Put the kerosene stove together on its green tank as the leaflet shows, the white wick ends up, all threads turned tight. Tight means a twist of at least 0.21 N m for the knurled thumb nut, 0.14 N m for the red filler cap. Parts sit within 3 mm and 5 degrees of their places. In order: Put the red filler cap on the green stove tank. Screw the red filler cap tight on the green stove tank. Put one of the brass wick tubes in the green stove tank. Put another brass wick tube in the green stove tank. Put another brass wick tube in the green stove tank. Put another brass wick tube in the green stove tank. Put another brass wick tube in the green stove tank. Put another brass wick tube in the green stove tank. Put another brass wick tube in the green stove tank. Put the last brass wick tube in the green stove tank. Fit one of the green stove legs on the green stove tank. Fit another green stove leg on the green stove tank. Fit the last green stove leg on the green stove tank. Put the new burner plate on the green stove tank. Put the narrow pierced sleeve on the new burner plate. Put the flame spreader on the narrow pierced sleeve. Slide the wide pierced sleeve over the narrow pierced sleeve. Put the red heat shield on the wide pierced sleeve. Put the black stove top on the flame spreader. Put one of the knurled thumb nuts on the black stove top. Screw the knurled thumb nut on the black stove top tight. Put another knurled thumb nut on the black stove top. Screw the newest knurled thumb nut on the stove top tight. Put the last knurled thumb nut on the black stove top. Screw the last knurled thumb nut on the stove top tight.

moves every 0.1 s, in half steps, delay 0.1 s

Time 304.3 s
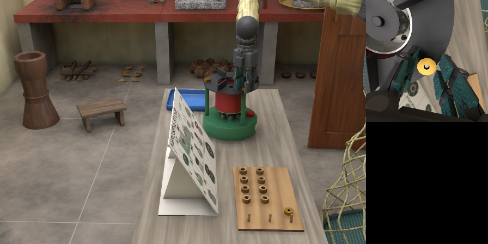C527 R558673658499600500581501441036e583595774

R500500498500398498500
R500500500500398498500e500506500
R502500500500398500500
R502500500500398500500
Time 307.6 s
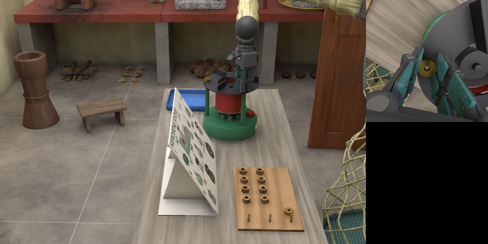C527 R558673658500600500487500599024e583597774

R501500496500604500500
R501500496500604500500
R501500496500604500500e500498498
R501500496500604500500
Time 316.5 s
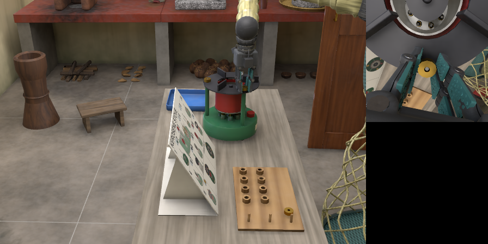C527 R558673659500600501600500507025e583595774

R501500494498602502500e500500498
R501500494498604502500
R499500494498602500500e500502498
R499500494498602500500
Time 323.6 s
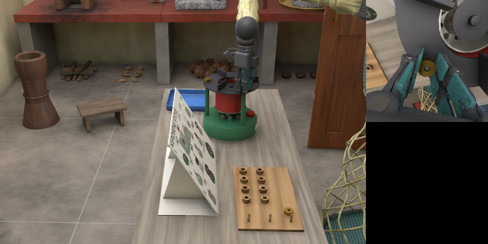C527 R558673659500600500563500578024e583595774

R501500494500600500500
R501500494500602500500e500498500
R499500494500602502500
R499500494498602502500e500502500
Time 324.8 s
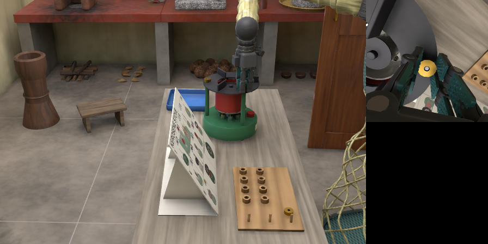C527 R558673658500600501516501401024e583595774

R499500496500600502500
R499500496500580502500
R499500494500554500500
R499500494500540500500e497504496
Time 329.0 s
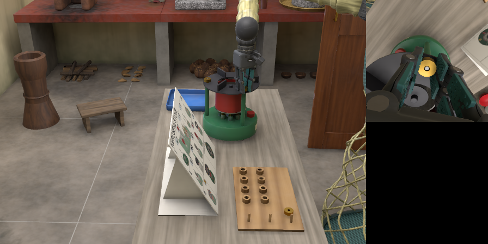C527 R558674658500600500410500456025e583594774

hold
R502492498
R499478496500502500500
R500464488500498500500
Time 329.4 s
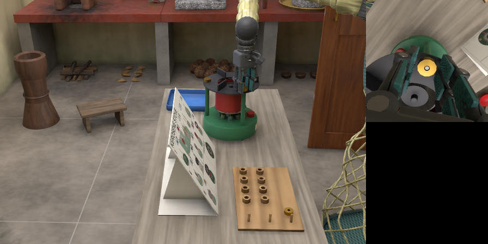C527 R558673658500600500410500456038e583594774

R504460473500488500500
R509468450500472500500
R513486423500454500500e465492436
R519506404500442500500e456502415
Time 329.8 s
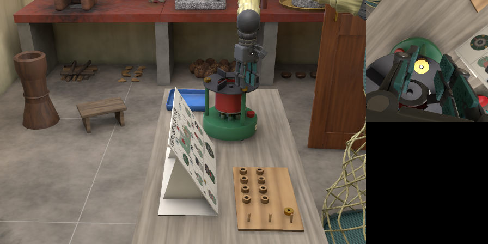C527 R559665653500600500415500447038e581589769

R518518398500440500500e454508405
R520522398500438500500e456516403
R520528400500438500500
R520534400498440500522
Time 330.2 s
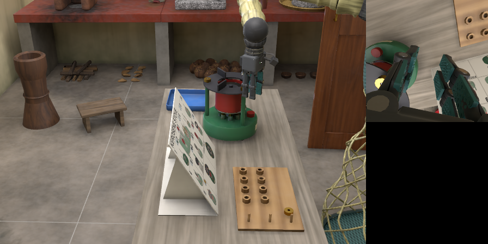C527 R563668631500600501447501415038e571591749

R516534401498440500500
R518536400498440500500e476524400
R519536402498440502500e480530402
R519538402498440500500e484530403
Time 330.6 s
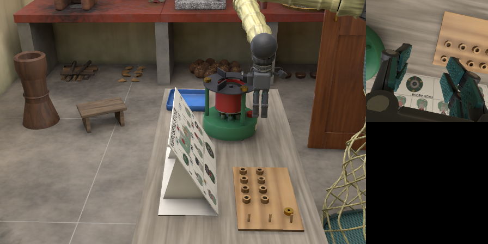C527 R567676609500600501491501400060e564595727

R517536405498442500500e489530407
R519540404498442500500
R519540404498440502500
R519540402498440502500
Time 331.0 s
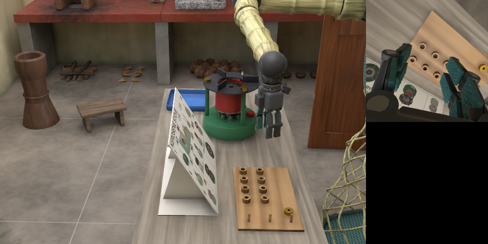C527 R571684588500600501535500406060e562602705

R519540402500442500500
R517540405500442500500
R515542407498442500500
R517544407498442500500
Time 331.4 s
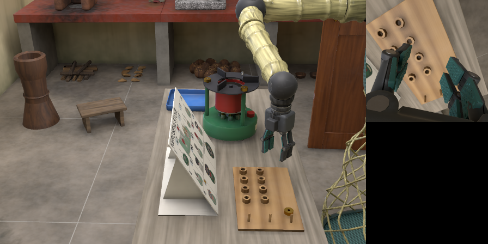C527 R575693567500600501573501432060e563607682

R517544407498442502500e524542412
R516546411498446502500
R513544421498452500500
R511540436498460500500
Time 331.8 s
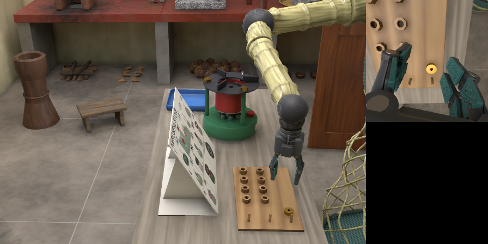C527 R579702546500600501595500469060e569616662

R506532457498472502500
R502526473498484502500
R498516488498492500500
R499510496
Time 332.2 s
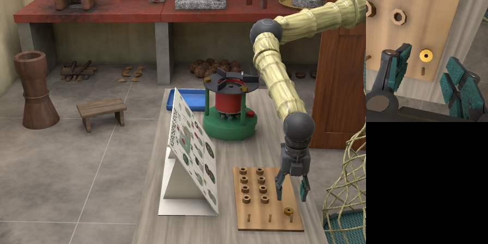C527 R581710536500600501600500491060e573621651

hold
hold
hold
R500512502500500502479
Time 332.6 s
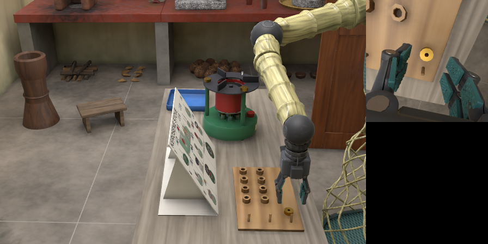C527 R581711535500600501600500493060e574622651

R500526502
R500542500
R500550500
R500542502
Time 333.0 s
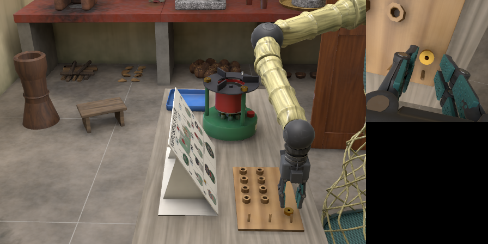C527 R581717535499600501600501493039e574625650

R500530502498500500500
R500520500
R500512500
hold
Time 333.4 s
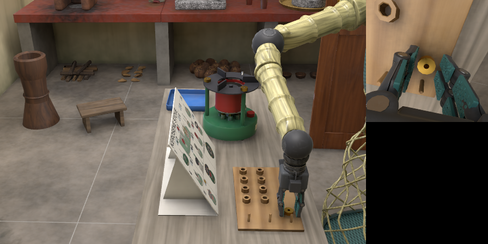C527 R581724535500600500600500493039e575629649

hold
R500498500500500500461
hold
hold
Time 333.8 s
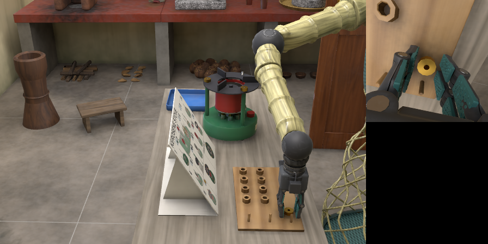C527 R581725535500600500600500493034e575629649

hold
hold
hold
R500484500
R500466502
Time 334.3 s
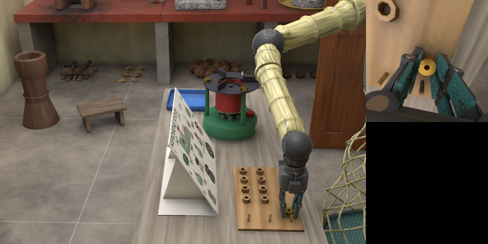C527 R581724535500600500600500493024e575629650

R500446512500496500500
R496434527500488500500
R491432552500478500500
R491438576502468498500e467458579
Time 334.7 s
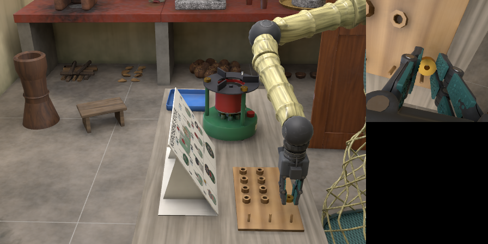C527 R581712539499600499600501499024e572622654

R488442589502462498500e468466587
R489446592502460498500
R489450592502460498500
R487456595502460498500
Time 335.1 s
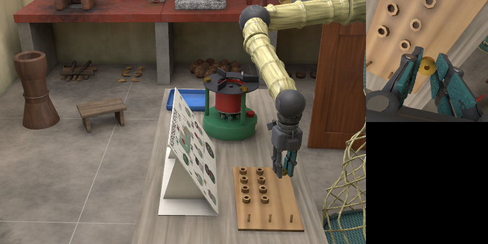C527 R578700559499600499596501527024e565613672

R487456597502460498500
R488458599502460500500
R487458597502458500500e494472598
R488460599504458497500
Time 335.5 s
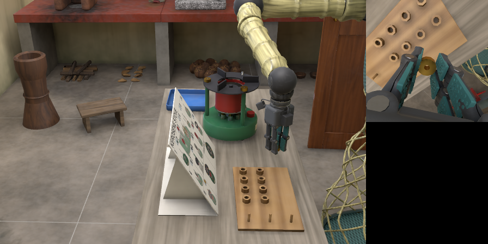C527 R575690580499600499583502555024e562605694

R486462599504458497500
R486462599502458500500
R488460599502458500500e512474601
R488460599502458498500e517482603
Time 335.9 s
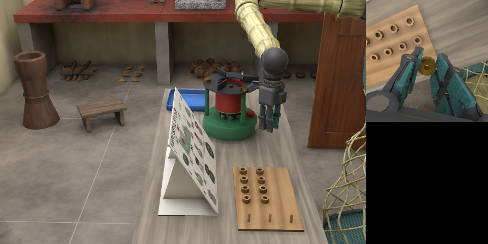C527 R572682601499600500562501578024e562598716

R486462599502458498500e521484606
R486464599502458500500
R488466599502458500500
R488464599502458498500
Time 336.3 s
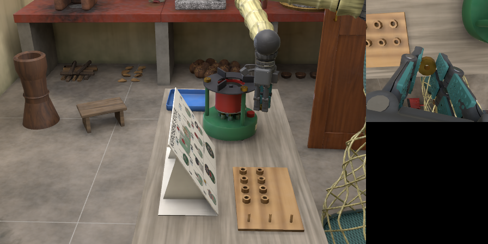C527 R569674623499600500534501594024e567594739

R486464601502456498500e541490603
R486466603502456500500e547492602
R486466603502458500500e550492598
R488466601502458500500e554494595
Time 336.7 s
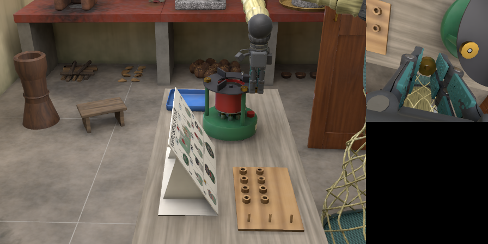C527 R566666645499600500502500600024e576591761

R488468601502456500500e558498593
R486470601502456500500
R484470603502456498500
R486474601500456498500
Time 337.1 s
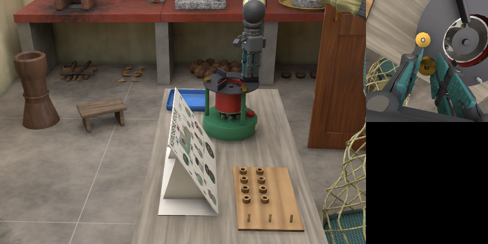C527 R563658670500600500466500594024e592591786

R486476603500456500500
R488482603502458500500e568514569
R489490594502460500500e563520560
R487500583502464500500e556520551
